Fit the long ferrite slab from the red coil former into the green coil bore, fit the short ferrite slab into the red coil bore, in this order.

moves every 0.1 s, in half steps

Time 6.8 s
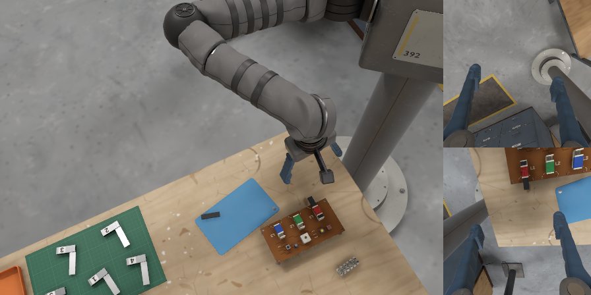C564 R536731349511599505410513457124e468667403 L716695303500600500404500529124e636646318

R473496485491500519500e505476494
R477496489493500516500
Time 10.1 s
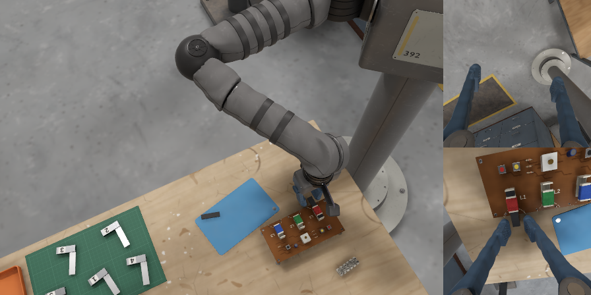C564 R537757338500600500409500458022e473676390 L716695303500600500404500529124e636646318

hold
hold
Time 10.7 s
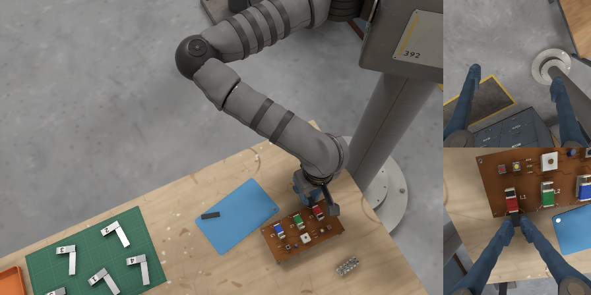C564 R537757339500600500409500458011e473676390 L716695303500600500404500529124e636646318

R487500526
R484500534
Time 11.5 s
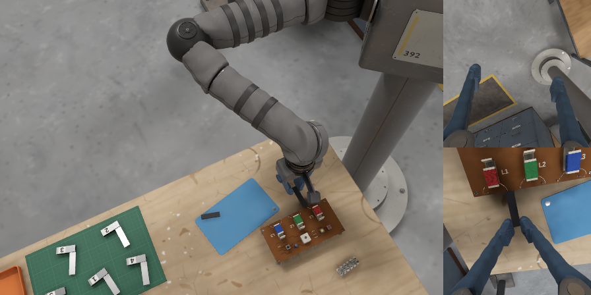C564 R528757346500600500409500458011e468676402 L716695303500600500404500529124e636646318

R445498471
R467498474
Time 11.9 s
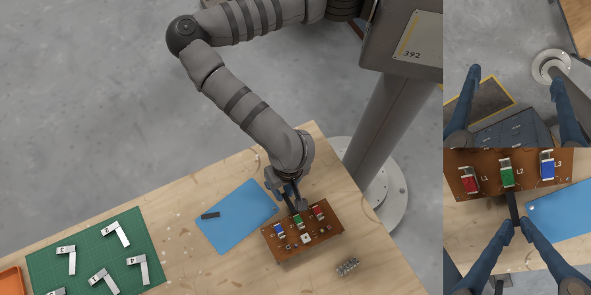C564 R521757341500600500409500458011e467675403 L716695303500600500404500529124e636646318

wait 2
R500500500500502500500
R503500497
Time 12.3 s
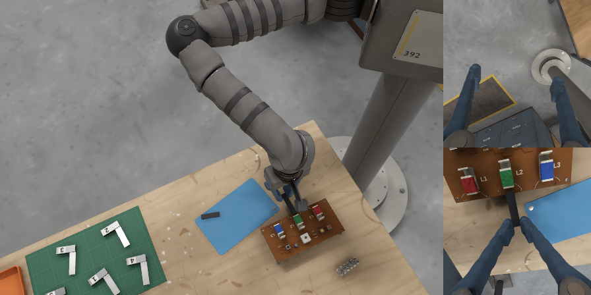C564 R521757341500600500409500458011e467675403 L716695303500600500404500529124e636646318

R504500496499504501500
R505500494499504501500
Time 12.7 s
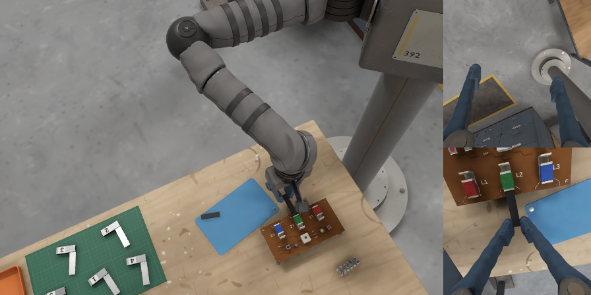C564 R521757340499600500408499460011e468675402 L716695303500600500404500529124e636646318

R503500491
R505500491
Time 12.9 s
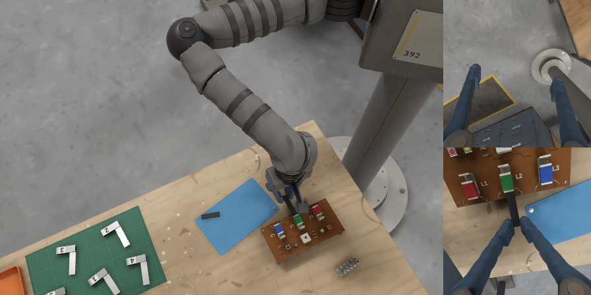C564 R521757340499600500408499460011e468675402 L716695303500600500404500529124e636646318

R505500489
R507500487
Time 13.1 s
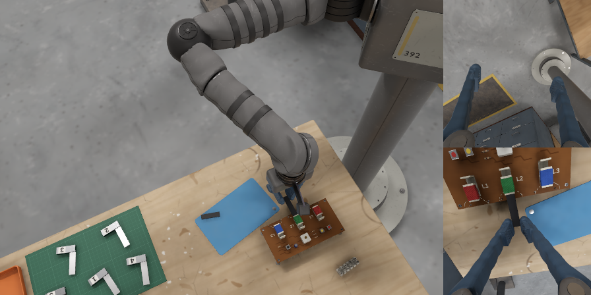C564 R522757339499600500408499460011e468675401 L716695303500600500404500529124e636646318

R507500487
R505500486
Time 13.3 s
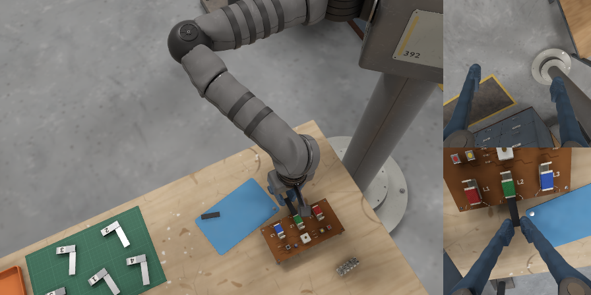C564 R522757338499600500408499460011e469676399 L716695303500600500404500529124e636646318

R505500489
R505500489
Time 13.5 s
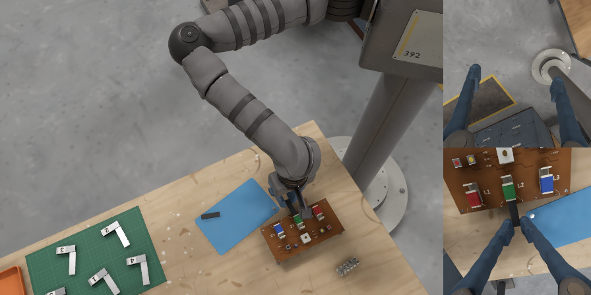C564 R523757337499600500408499460011e469676398 L716695303500600500404500529124e636646318

R507500487
R507500487
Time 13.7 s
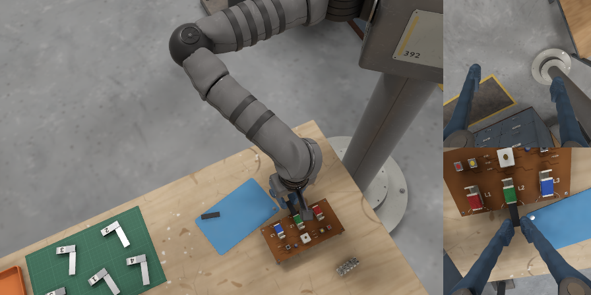C564 R523757336499600500408499460011e470676397 L716695303500600500404500529124e636646318

R505500486
R505500486
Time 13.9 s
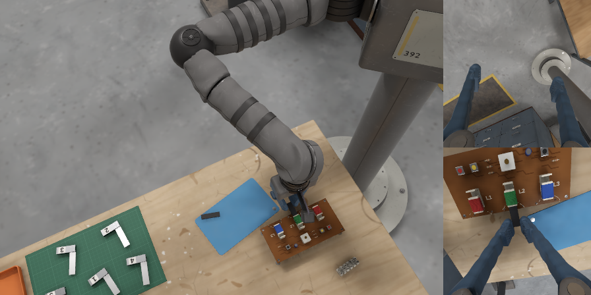C564 R524757335499600500408499460011e470676396 L716695303500600500404500529124e636646318

R507500487
R507500487500500500500
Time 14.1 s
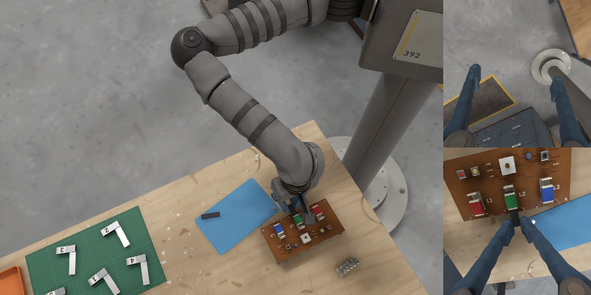C564 R524757333499600499408499460011e471676395 L716695303500600500404500529124e636646318

R505500489e507492487
R503500491
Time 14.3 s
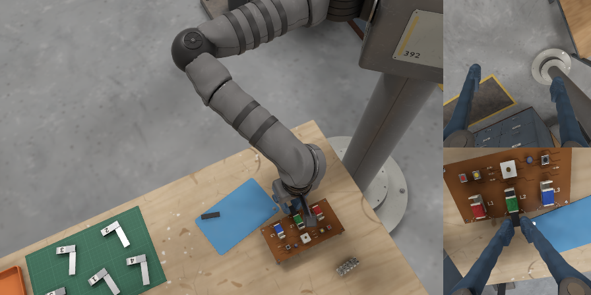C564 R525757333499600500408499460011e471676394 L716695303500600500404500529124e636646318

hold
hold
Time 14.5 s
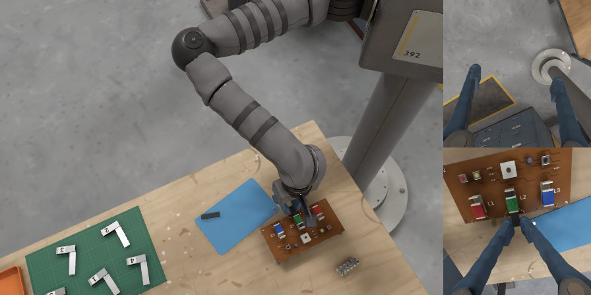C564 R525757333499600500408499460011e471675394 L716695303500600500404500529124e636646318

hold
R500500497
R499500499500500500510
hold
R500500500
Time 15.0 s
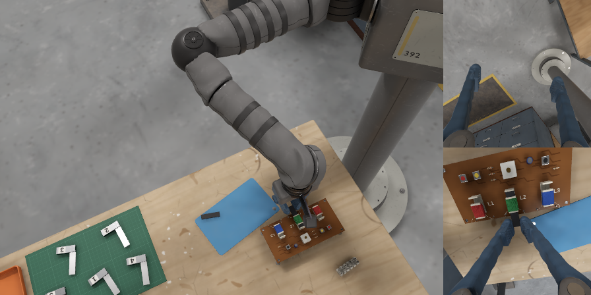C564 R525757333499600500408499460011e471675394 L716695303500600500404500529124e636646318

R500500500
hold
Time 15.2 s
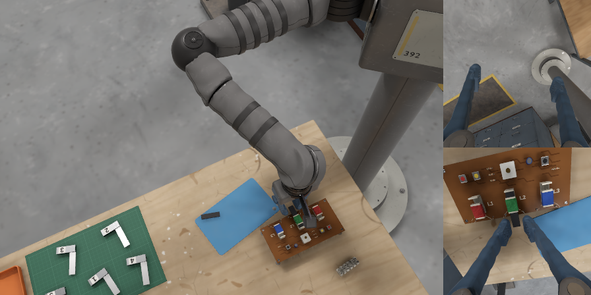C564 R525757332499600500408499460021e471675394 L716695303500600500404500529124e636646318

hold
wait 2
R489498517500498500500
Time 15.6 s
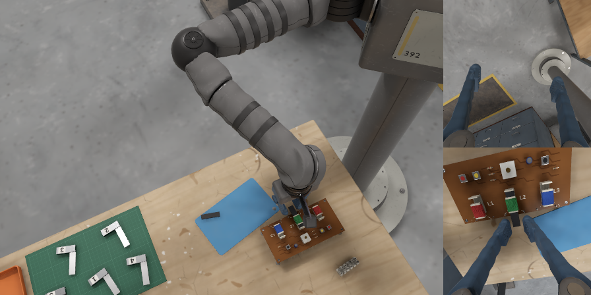C564 R525757333499600500408499460021e471675394 L716695303500600500404500529124e636646318

R477496530500494500500
R460496528500484500500
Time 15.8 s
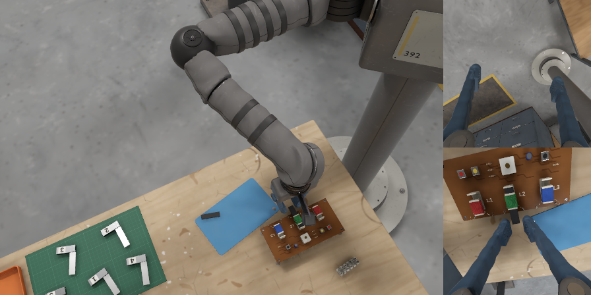C564 R523757335499600500409499459021e470674396 L716695303500600500404500529124e636646318

R449500513500472500500
R441504499500462500500
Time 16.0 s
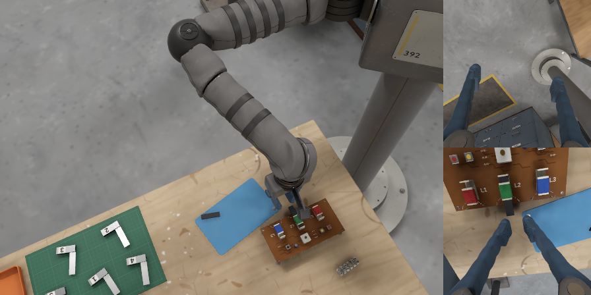C564 R520757336499600500412499453021e469674400 L716695303500600500404500529124e636646318

R435508494500456500500
R432508491500452500500
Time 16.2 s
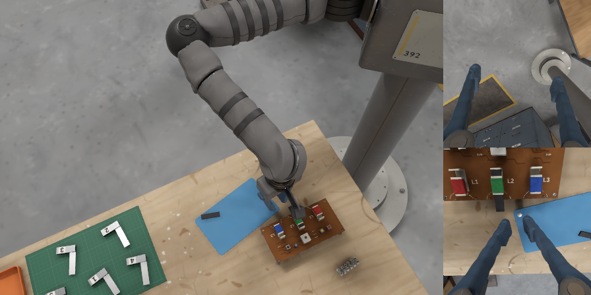C564 R516757336499600500416499445021e468673403 L716695303500600500404500529124e636646318

R430508490500450500500
R429508488500450500500
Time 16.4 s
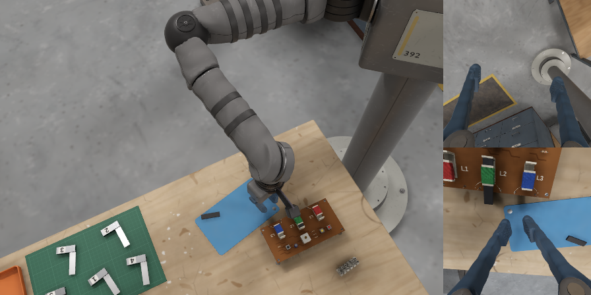C564 R509758335500600500427500432021e467673405 L716695303500600500404500529124e636646318

R430508490500452500500
R430508490499452501500
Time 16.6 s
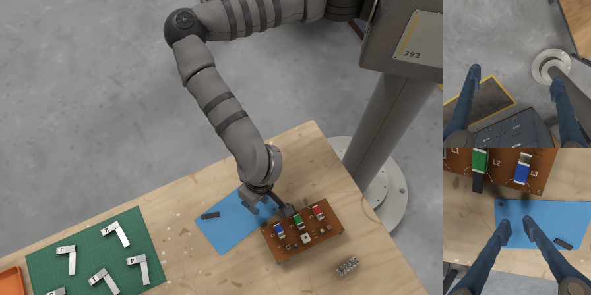C564 R504758334500600500435500424021e466673407 L716695303500600500404500529124e636646318

R430508490499452501500
R430508490500450500500
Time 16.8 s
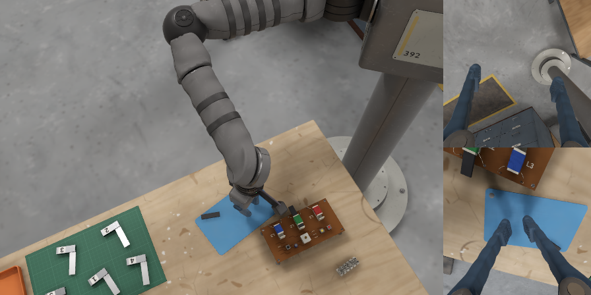C564 R499759334500600500446500416021e466673408 L716695303500600500404500529124e636646318

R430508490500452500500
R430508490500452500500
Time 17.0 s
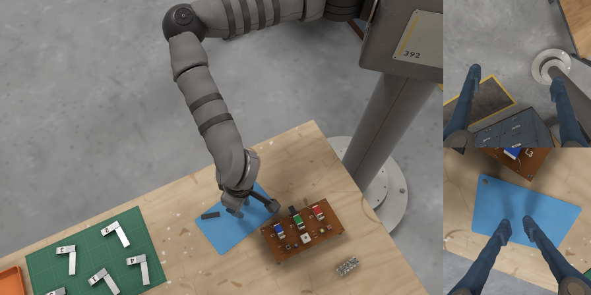C564 R493760333500600500458500409021e465673409 L716695303500600500404500529124e636646318

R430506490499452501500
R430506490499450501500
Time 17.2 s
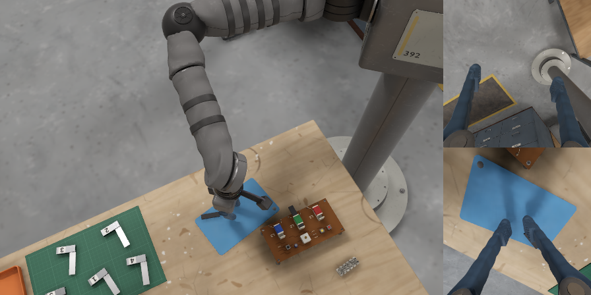C564 R486760332500600499474500403021e465672410 L716695303500600500404500529124e636646318

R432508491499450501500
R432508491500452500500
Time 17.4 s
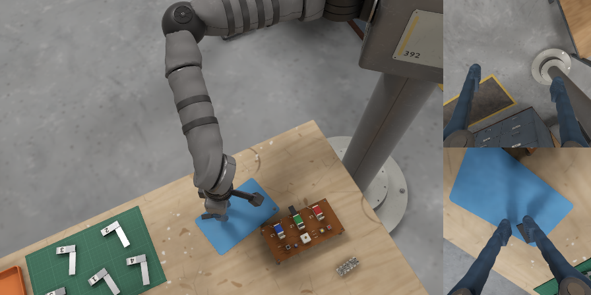C564 R480761331500600499488499401021e465672410 L716695303500600500404500529124e636646318

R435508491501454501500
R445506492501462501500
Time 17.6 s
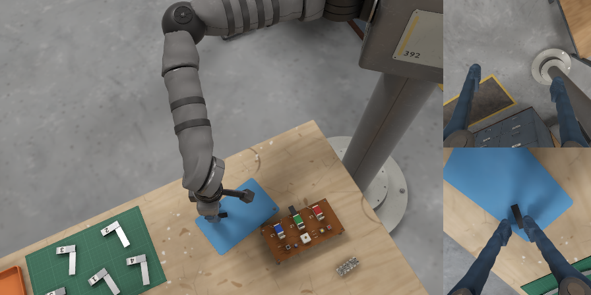C564 R476762330500600499498499400021e465673410 L716695303500600500404500529124e636646318

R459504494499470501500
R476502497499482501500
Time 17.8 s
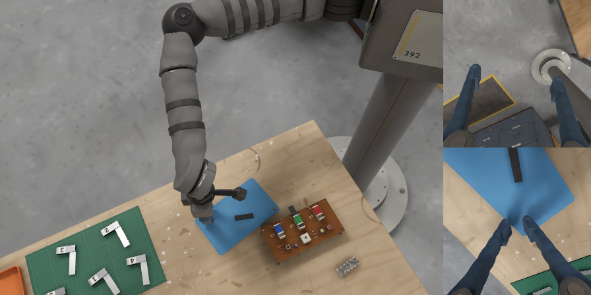C564 R471762330500600500510500400021e465673410 L716695303500600500404500529124e636646318

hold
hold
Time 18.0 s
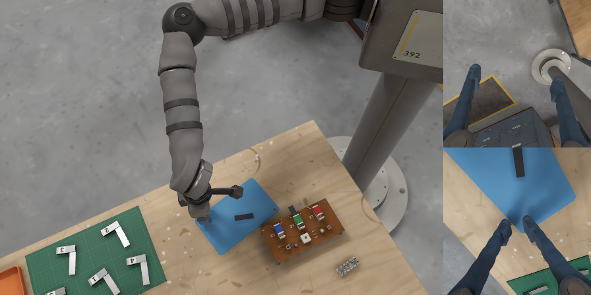C564 R469762330500600499515499401021e465673410 L716695303500600500404500529124e636646318

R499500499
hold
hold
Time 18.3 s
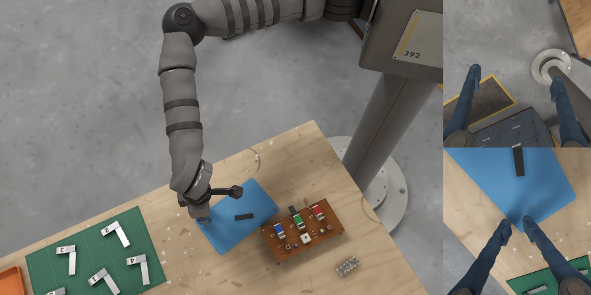C564 R469762329500600499515499401021e465673410 L716695303500600500404500529124e636646318

R517500499
R535500497
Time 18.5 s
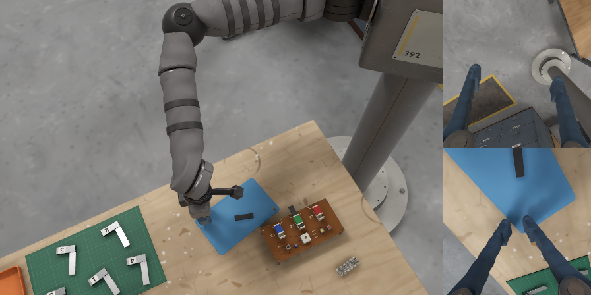C564 R470762329500600499515499401021e465673410 L716695303500600500404500529124e636646318

R551500496500502500500
R555500497
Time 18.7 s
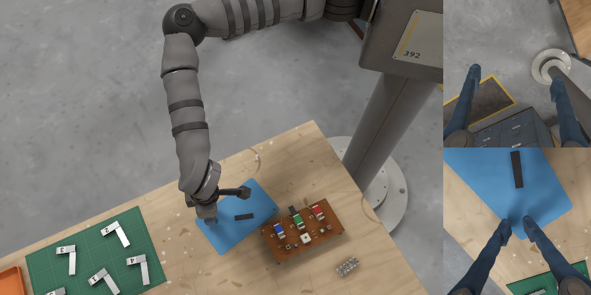C564 R474762329500600499515499401021e465673409 L716695303500600500404500529124e636646318

R557500498
R558500497e505492486
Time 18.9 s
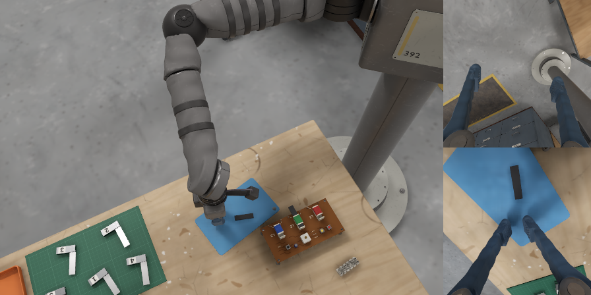C564 R478762329499600499514499401021e466673408 L716695303500600500404500529124e636646318

R558500497501502499500
R558498497
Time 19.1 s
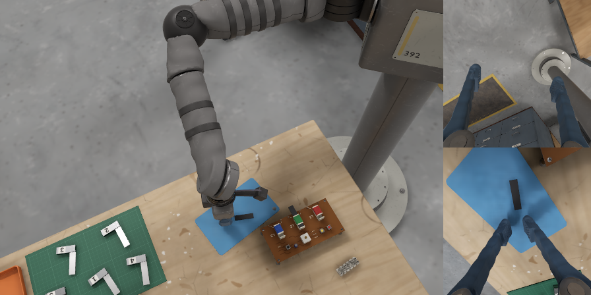C564 R484762328500600499514499401021e466672407 L716695303500600500404500529124e636646318

R555500497
R548500498
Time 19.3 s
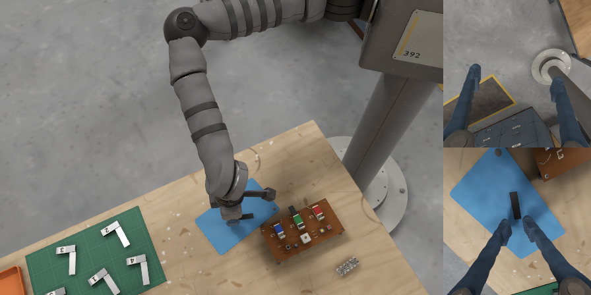C564 R488762328500600500514500401021e467671405 L716695303500600500404500529124e636646318

R532500498
hold
